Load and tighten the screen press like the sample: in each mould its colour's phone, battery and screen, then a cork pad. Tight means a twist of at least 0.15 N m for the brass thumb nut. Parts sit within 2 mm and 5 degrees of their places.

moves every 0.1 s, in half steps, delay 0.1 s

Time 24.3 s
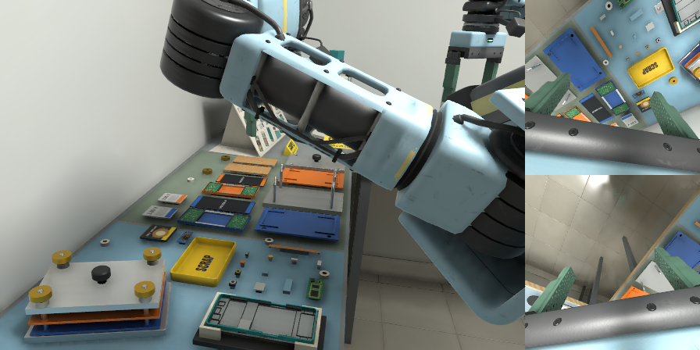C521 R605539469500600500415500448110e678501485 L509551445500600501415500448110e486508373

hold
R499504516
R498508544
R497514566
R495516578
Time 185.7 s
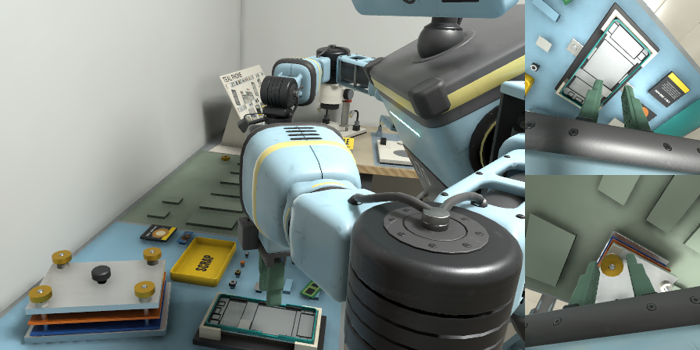C521 R512598503500600500441500581038e552533568 L505596381500600500527500404027e527541308

R500500500500390500500
R500500500501390498500e499500502
R500500500501392498500
R500500500500392500500e499496502
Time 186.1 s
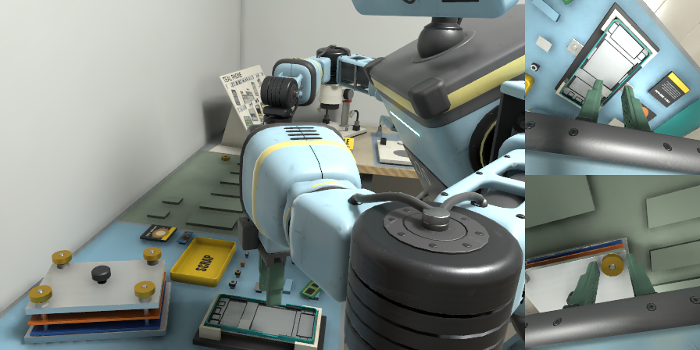C521 R512598503500600500401500510038e552533568 L505596381500600500527500404027e527541308

R500500500500390500500
R500500500500390500500
R500500500501390498500e499498502
R500500500501390498500
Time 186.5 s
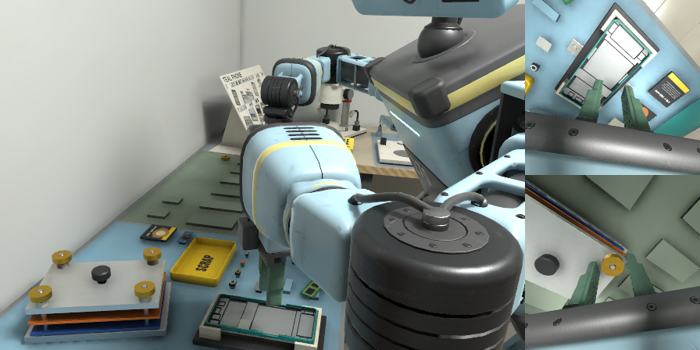C521 R512598503500600500425500434038e552533568 L505596381500600500527500404027e527541308

R500500500500390500500
R500502500500390500500e500498500
R500500500500392500500
R500498500501398498500
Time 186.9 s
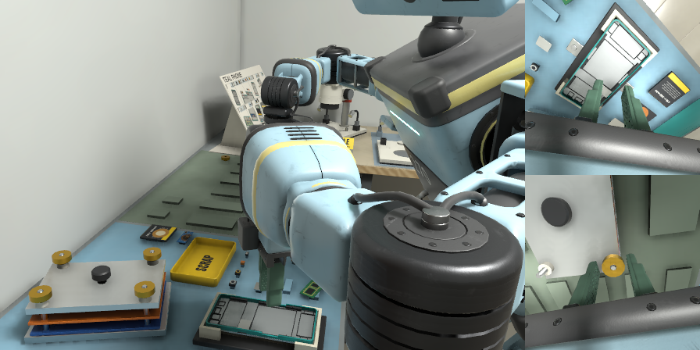C521 R512598503499600500499500400038e552532568 L505596381500600500527500404027e527541308

R500500500501436498500
hold
R500500500
R500500500500500500481
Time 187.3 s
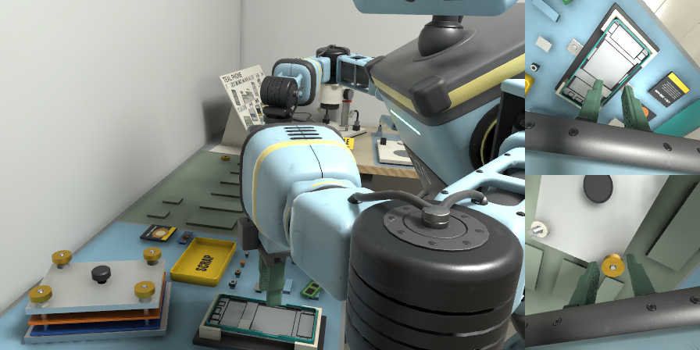C521 R512598503500600500546500411038e552533568 L505596381500600500527500404027e527540308

hold
hold
hold
R499500502500508500500
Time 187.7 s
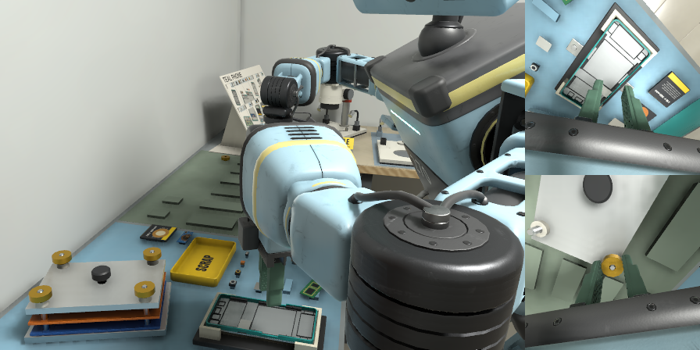C521 R512598503500600500547500412027e552533568 L505596381500600500527500404027e527540308

R499500502500546500500e502494501 Le501500498
R499500502500588500500
R499500502500608500500
R499500502500610500500e499500502
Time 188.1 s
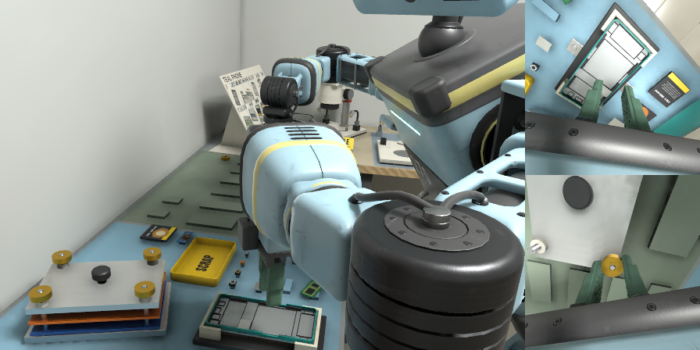C521 R512598503500600500504500400027e552533568 L505596381500600500527500404027e527540308

R499500502500610500500
R499500502500610500500
R499500502502610501500e499498502
R499500502502610501500
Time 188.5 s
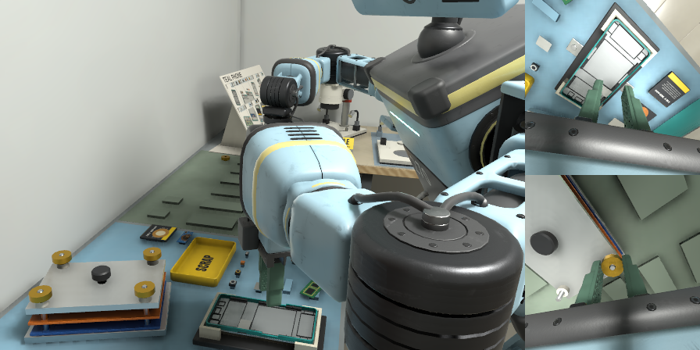C521 R512598503500600500437500423027e552533568 L505596381500600500527500404027e527541308

R499500502502612501500e497496501
R499500502502610501500
R499500502502610501500
R499500502502610501500e499498502
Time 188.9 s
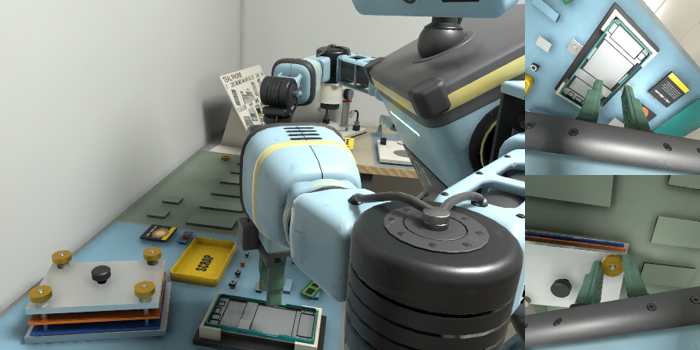C521 R512598503500600500400500495027e552533568 L505596381500600500527500404027e527541308

R499500502502610501500
R499500502502610501500
R499500502502610501500e499498502
R499500502502610501500
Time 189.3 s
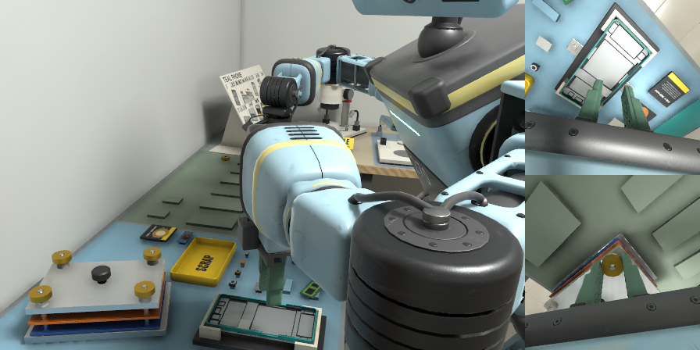C521 R512598503500600500429501571027e552533568 L505596381500600500527500404027e527541308

R499500502502610501500
R499500502502610501500e499496502
R499500502502610501500
R499500502502610501500
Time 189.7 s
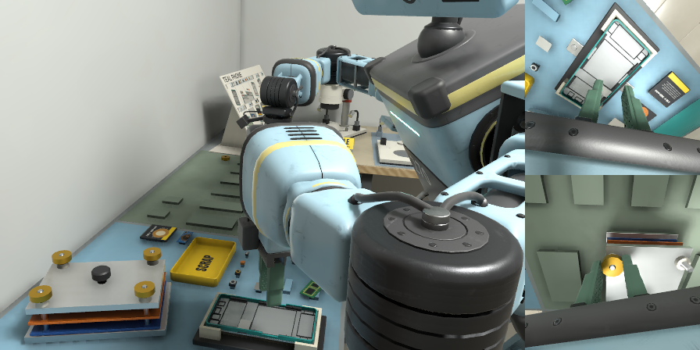C521 R512598503500600499505501600027e552533568 L505596381500600500527500404027e527541308

R499500502502610501500e496498499
R499500502502610501500
R499500502502610501500
R499500502502610501500e499498502
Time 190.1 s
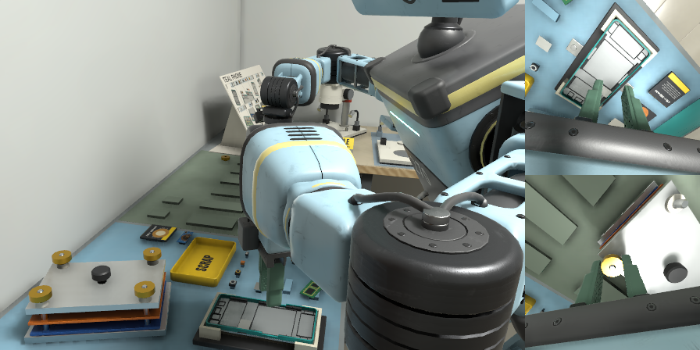C521 R512598503500600499577501563027e552533568 L505596381500600500527500404027e527541308

R499500502502610501500
R499500502500602500500
R499500502500562500500
R499500502500522500500
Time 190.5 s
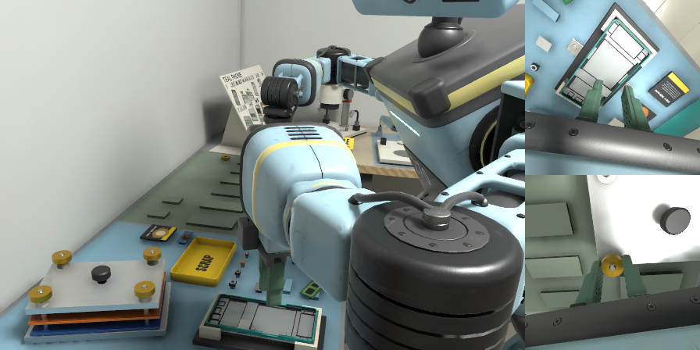C521 R512598503500600499599500487027e552533568 L505596381500600500527500404027e527541308

hold
hold
R500500500500500500500
hold
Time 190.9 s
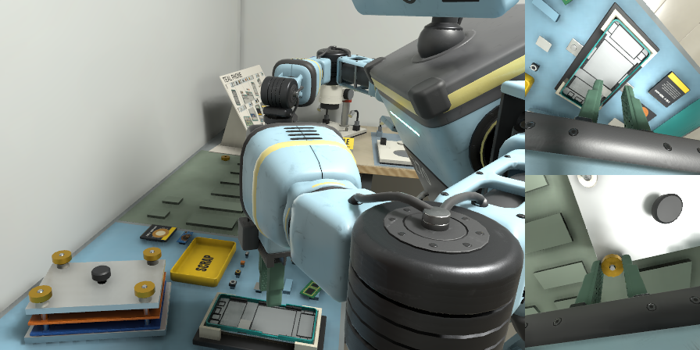C521 R512598503500600499597500477027e552534568 L505596381500600500527500404027e527541308

hold
hold
R500500500500498500511
hold
R500500500500500500500
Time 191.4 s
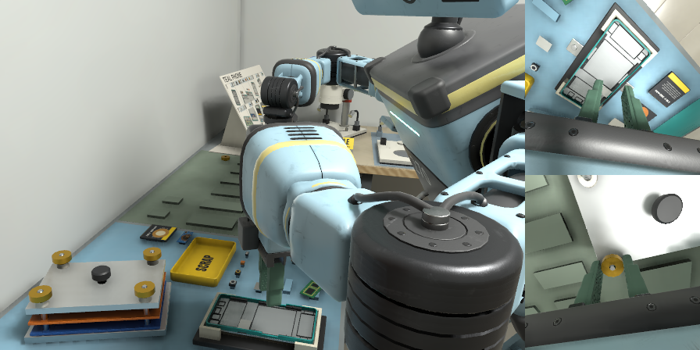C521 R512598503500600499597500478036e552534568 L505596381500600500527500404027e527541308

hold
R500500500500496500500
R500500500500462500500
R499500502501418498500
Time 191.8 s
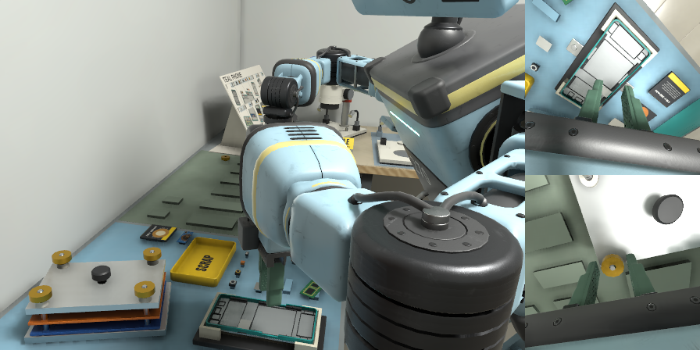C521 R512598503500600499598500482038e552534568 L505596381500600500527500404027e527541308

R499500502500396500500
R500500500500390500500e501496503
R502502501500390500500
R500500500500390500500
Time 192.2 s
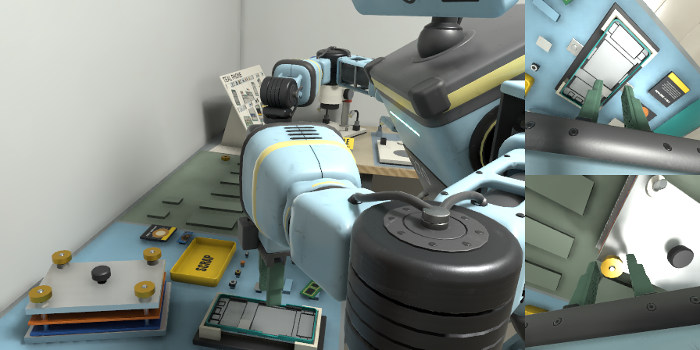C521 R512598503500600500583500556038e552534568 L505596381500600500527500404027e527541308

R500500500500390500500e498496499
R500500500500390500500
R500500500500390500500
R500500500500390500500e501498503
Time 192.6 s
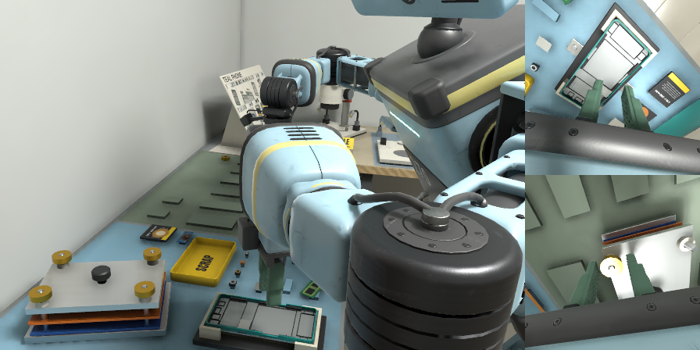C521 R512598503500600500514500599038e552533568 L505596381500600500527500404027e527541308

R500500500500390500500
R500500500500390500500
R500500500500390500500e500498500
R500500500500390500500
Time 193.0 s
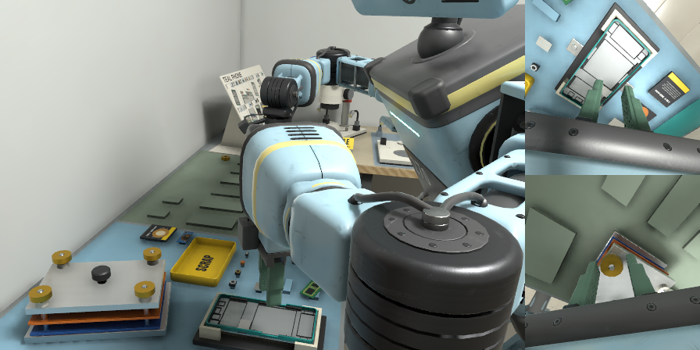C521 R512598503500600500436500577038e552534568 L505596381500600500527500404027e527541308

R500500500500390500500
R500500500501390498500e499498502
R500500500501390498500
R500500500500392500500
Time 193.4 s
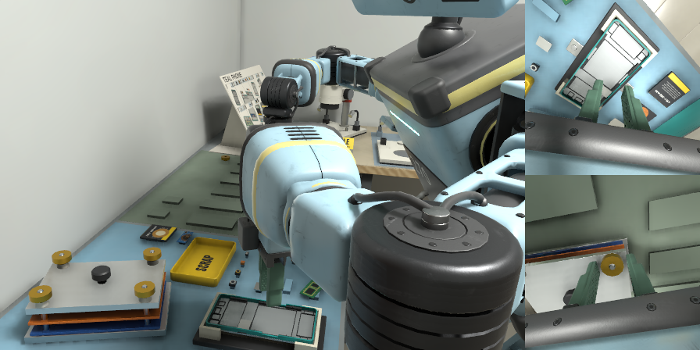C521 R512598503500600500400500504038e552533568 L505596381500600500527500404027e527541308

R500500500498390499500e503496503
R500500500500390500500
R500500500500390500500
R500500500501390498500
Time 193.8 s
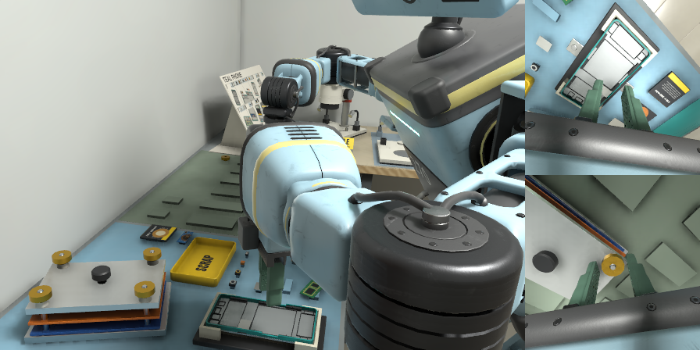C521 R512598503500600500438500422038e552533568 L505596381500600500527500404027e527541308

R500500500501390498500e496494499
R500500500500392500500
R500500500500390500500
R500500500500394500500
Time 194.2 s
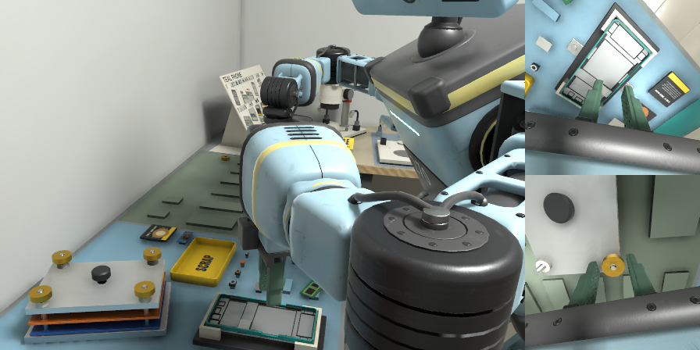C521 R512598503500600500505500400038e552533568 L505596381500600500527500404027e527541308

R500500500500428500500e501496503
R500500500500472500500
R501500498500494500500
R500500500500500500481
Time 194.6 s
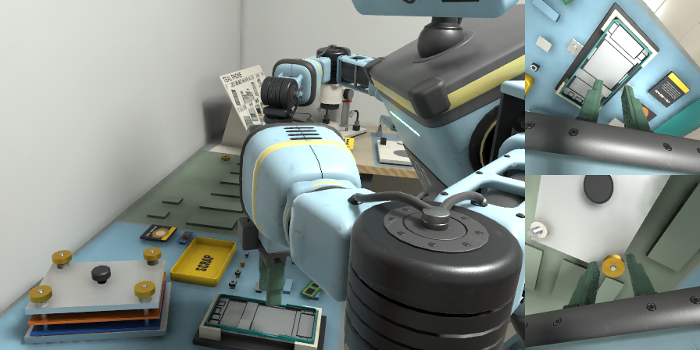C521 R512598503500600500547500412038e552533568 L505596381500600500527500404027e527541308

hold
hold
hold
R499500502500504500500
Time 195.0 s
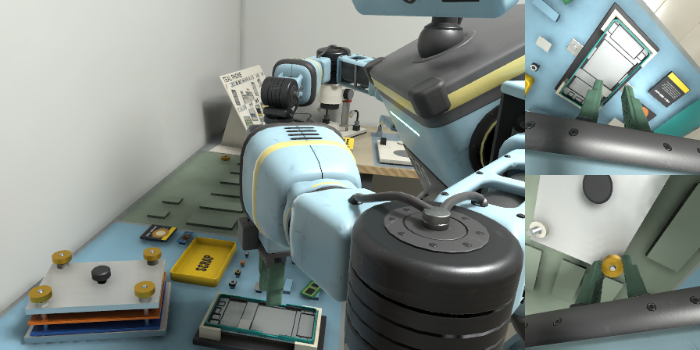C521 R512598503500600500547500412027e552533568 L505596381500600500527500404027e527541308

R499500502500538500500
R499500502500582500500
R499500502500604500500
R499500502500610500500e498496499
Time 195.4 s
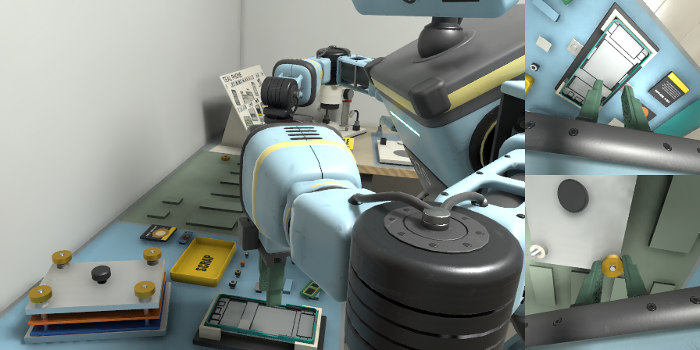C521 R512598503500600500509500400027e552533568 L505596381500600500527500404027e527541308

R499500502500612500500
R499500502500612500500
R499500502500610500500
R499500502500612500500e498494499
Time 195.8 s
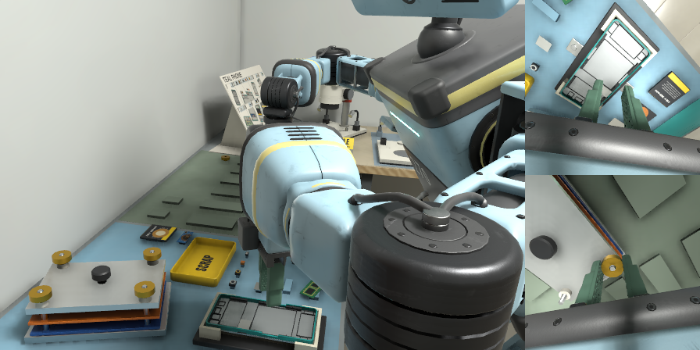C521 R512598503500600500432500426027e552533568 L505596381500600500527500404027e527541308

R499500502500612500500
R499500502500612500500
R499500502500612500500
R501500503500610500500e502500501
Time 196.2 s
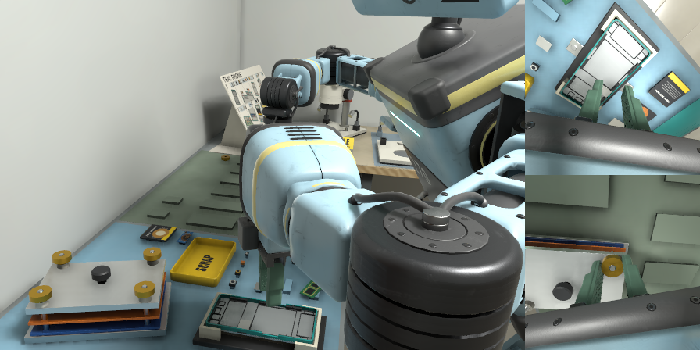C521 R512598503500600500401500511027e552534568 L505596381500600500527500404027e527541308

R501500503500610500500
R501500503502612501500
R501500503502612501500e498496499
R501500503500610500500
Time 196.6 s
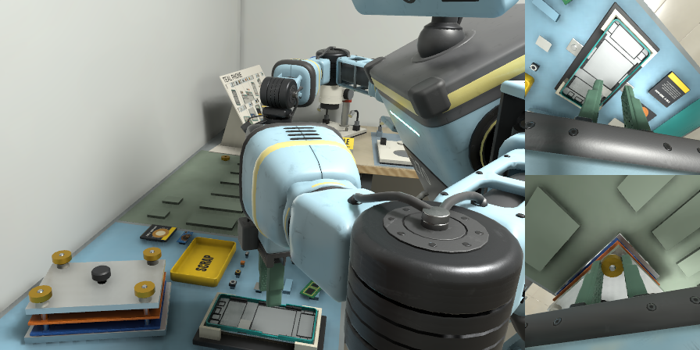C521 R512598503500600500434500575027e552534568 L505596381500600500527500404027e527541308

R501500503500610500500
R501500503502612501500
R501500503502612501500e501498503
R501500503502610501500
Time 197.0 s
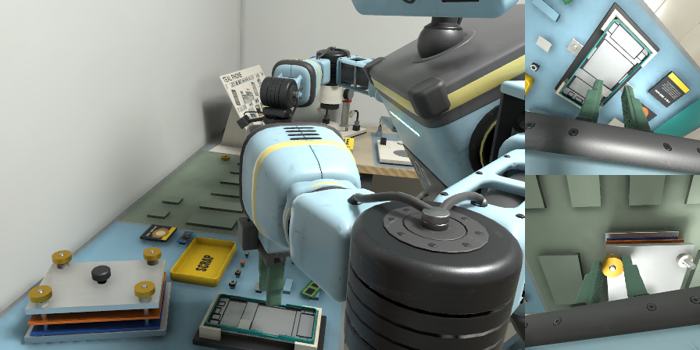C521 R512598503500600499521501598027e552534568 L505596381500600500527500404027e527541308

R501500503500610500500
R501500503500612500500e499500497
R502500501500612500500
R502500501500610500500
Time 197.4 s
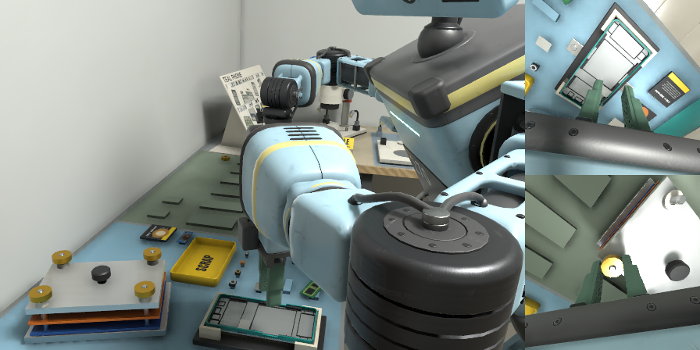C521 R512598503500600499581501559027e552534568 L505596381500600500527500404027e527541308

R500500500500610500500e498496499
R500500500500608500500
R500500500500572500500
R499500502500528500500
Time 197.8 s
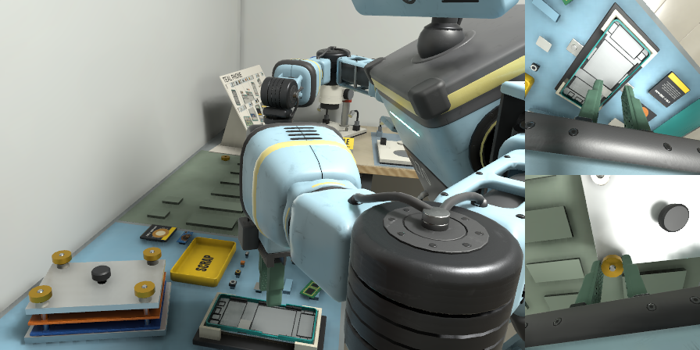C521 R512598503500600500599500484027e552534568 L505596381500600500527500404027e527541308

hold
hold
R500500500500500500511
hold
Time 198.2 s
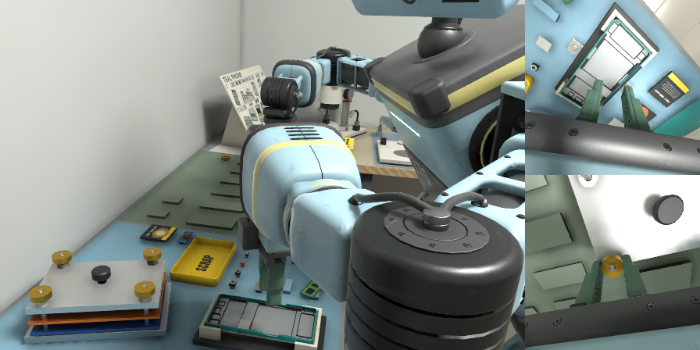C521 R512598503500600500598500478028e552534568 L505596381500600500527500404027e527541308

R500500500
hold
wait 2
R498474508500498500500
R494450517500490500506
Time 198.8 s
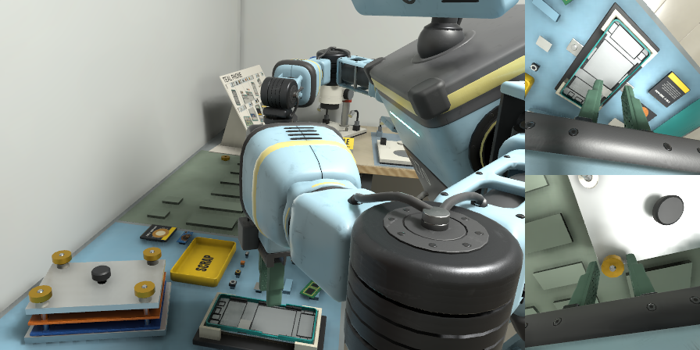C521 R512598503500600500598500478038e552534568 L505596381500600500527500404027e527541308

R485458539500464500500
R473478563500438500500
R469494576500424500500
R467502582500422500500e533504515
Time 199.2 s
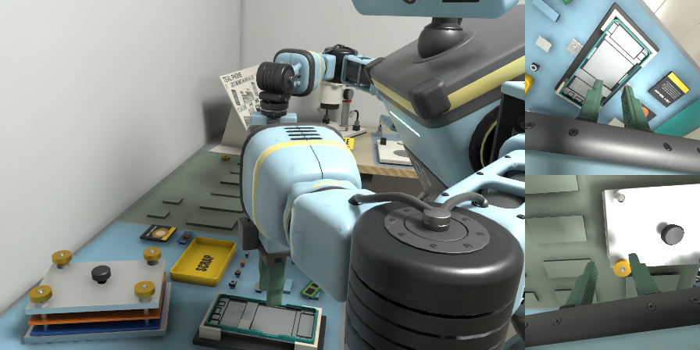C521 R508590514500600499599500511044e560534572 L505596381500600500527500404027e527541308

R464508583500422500500e526502511
R464512583502420501500e521504507
R466516584502420501500e515506505
R465516581500422500500
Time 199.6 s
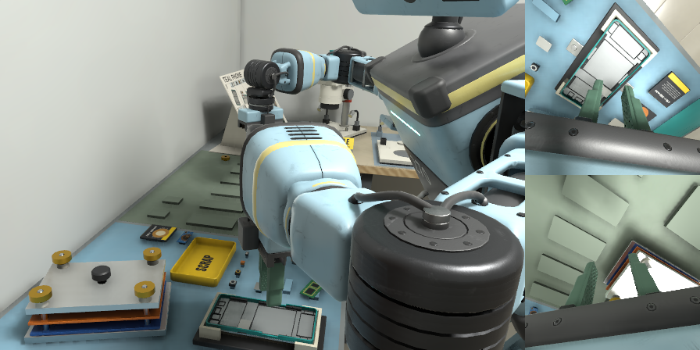C521 R501592530500600500581500559044e564534573 L505596381500600500527500404027e527541308

R465518581500422500500
R464520583499420502500
R464520585499418502500
R464518585501418503500
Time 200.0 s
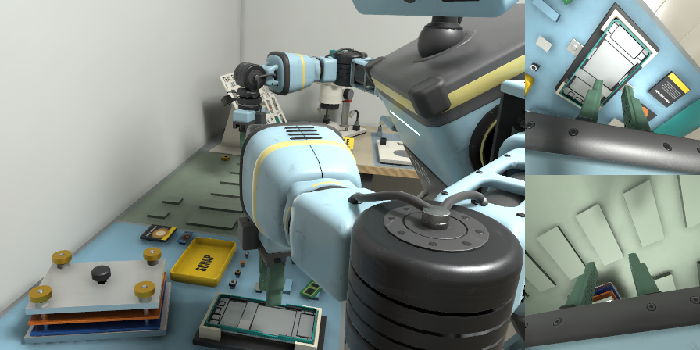C521 R493596548501600499534500594044e565536573 L505596381500600500527500404027e527541308

R464518583501420503500
R465518581501420503500e475498494
R465520581502420501500e468494489
R465518581502422501500e463502486
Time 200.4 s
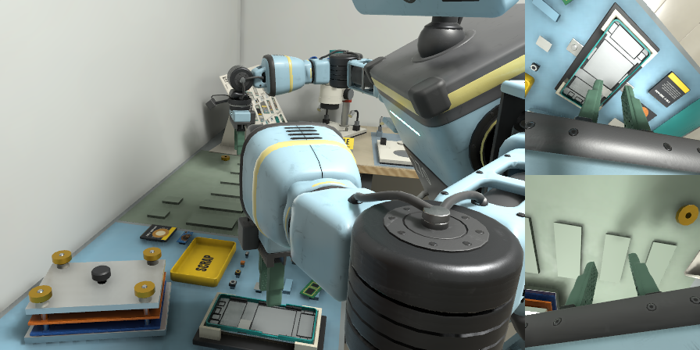C521 R484601569500600500467500594044e559536572 L505596381500600500527500404027e527541308

R466518577499424502500e459508484
R467518575499428502500
R469516568501434503500
R474514559502442501500
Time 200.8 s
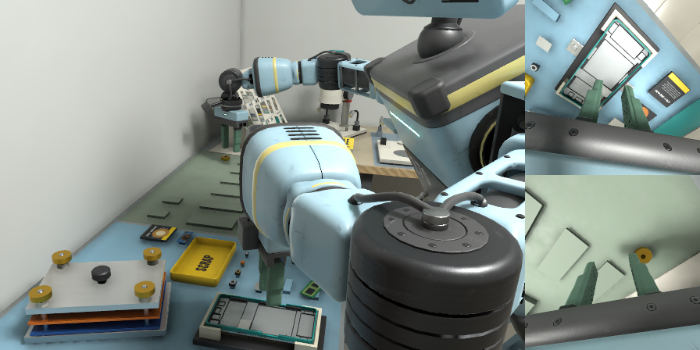C521 R478604584500600499426501567044e552537569 L505596381500600500527500404027e527541308

R482510541502458501500
R489504520500478500500
R496500507500492500500
R499500502
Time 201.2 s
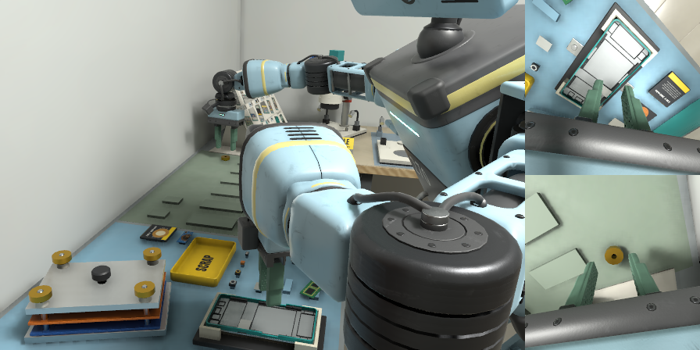C521 R474606594500600500409501541044e544540564 L505596381500600500527500404027e527541308

hold
hold
R499518502
R499536502
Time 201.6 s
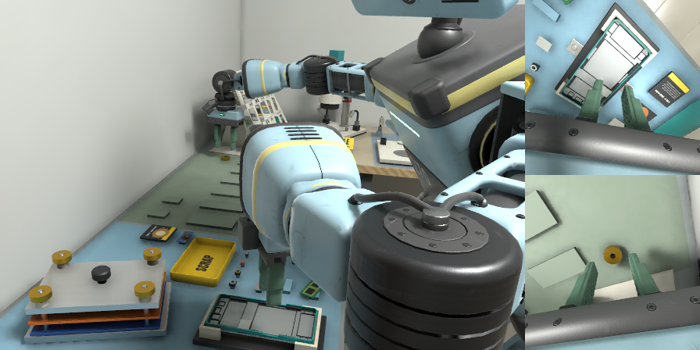C521 R474608594500600500409500540044e543540564 L505596381500600500527500404027e527541308

R499540502
R498532499
R500522500
R500512500
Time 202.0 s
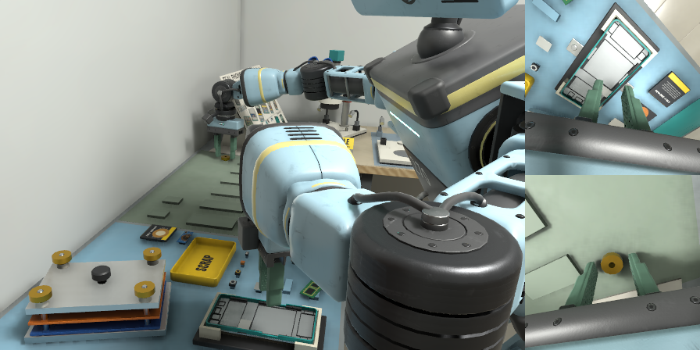C521 R474615594501600500408501540044e542543563 L505596381500600500527500404027e527541308

R500506500
hold
hold
R500498500500500500477
hold
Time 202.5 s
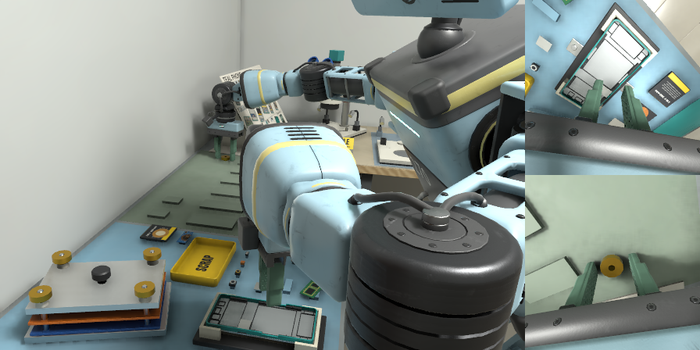C521 R474616594500600500408500540044e542544562 L505596381500600500527500404027e527541308

R500500500
hold
hold
hold
R503472497
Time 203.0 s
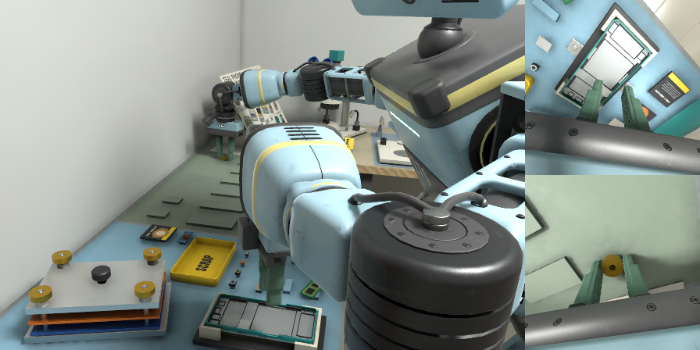C521 R474616594500600500409500540029e542544562 L505596381500600500527500404027e527541308

R506444489
R514438469
R525450449
R533462433
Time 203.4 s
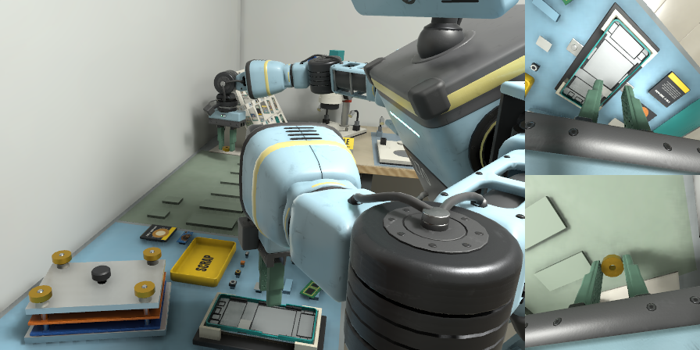C521 R477604588500600500408500540029e550538568 L505596381500600500527500404027e527541308

R536472421500500500500
R540474416e552488521
R540476416e541488516
R534480427
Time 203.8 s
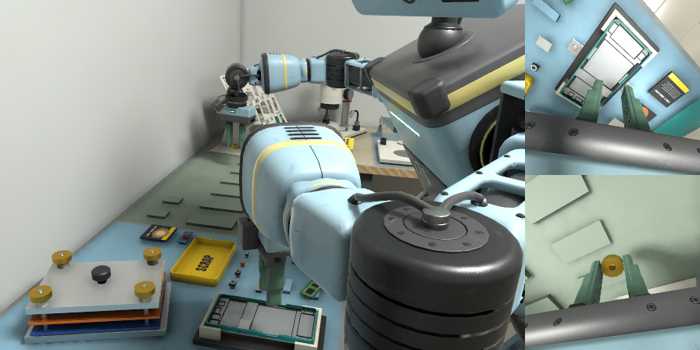C521 R484598572499600501408499540029e560536572 L505596381500600500527500404027e527541308

R527484444
R514490469
hold
hold
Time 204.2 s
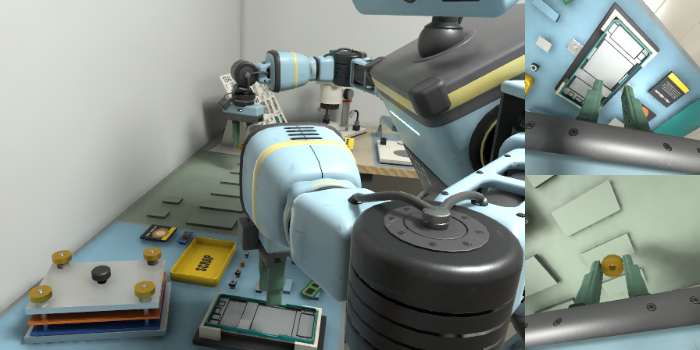C521 R489596562499600500409499540029e565535573 L505596381500600500527500404027e527541308

hold
B500500499
B498498491
B496495477
B493491461
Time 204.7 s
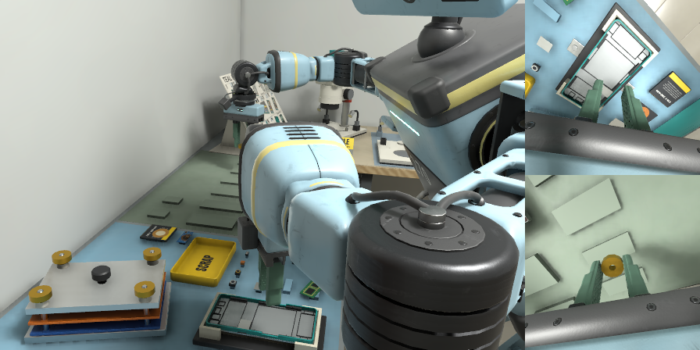C521 R490596563500600500409500541029e566535574 L505596382500600500526500403027e526541309

R501500503 B490488448
B488486439
B487485434
B487485432
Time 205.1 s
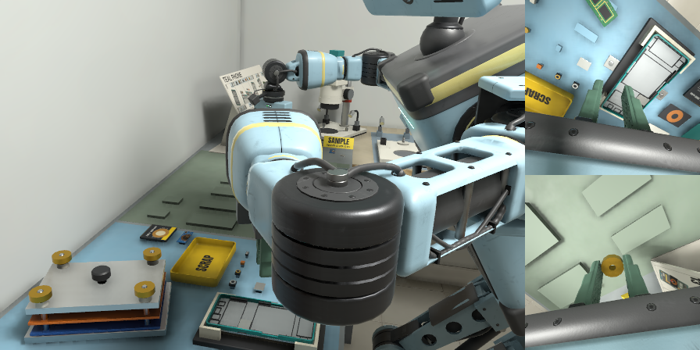C521 R515596584500600500416500554029e592535583 L503596403500600500511500401027e513541326

B487486436
B489488444
B491490455
B494493469
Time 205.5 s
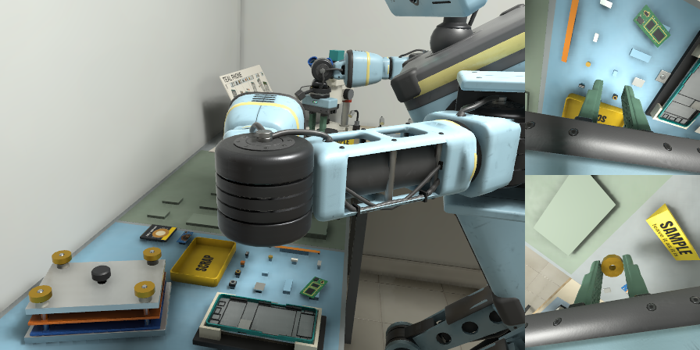C521 R553596604499600500428500570029e628535588 L506596429500600500492500400027e501541352

B497497485
hold
hold
hold
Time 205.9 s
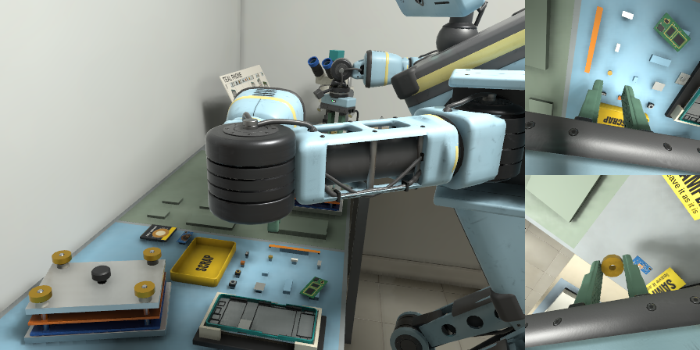C521 R565596609500600500432500574029e640535588 L508596437500600500486500401027e498541361

hold
R495496469500468500500
R490494436500436500500
R488492420500422500500
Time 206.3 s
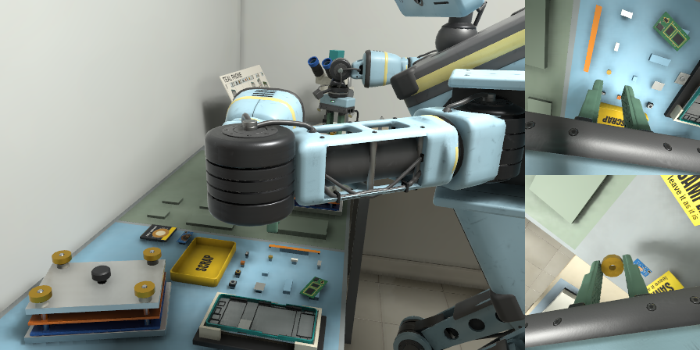C521 R564595604500600500421500561029e639535588 L508596436500600500486500401027e498541360

R487490418500418500500
R488492416500416500500
R488492416498416499500
R486492415498416499500e480490504
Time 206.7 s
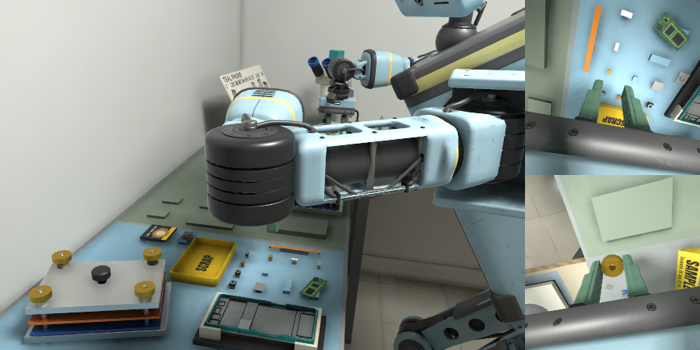C521 R562593588499600501401499511029e639535589 L508596436500600500486500401027e498541360

R486490415500416500500e472486503
R488490416500416500500e468490502
R488492416498414499500e464492501
R486492415500416500500e456490500
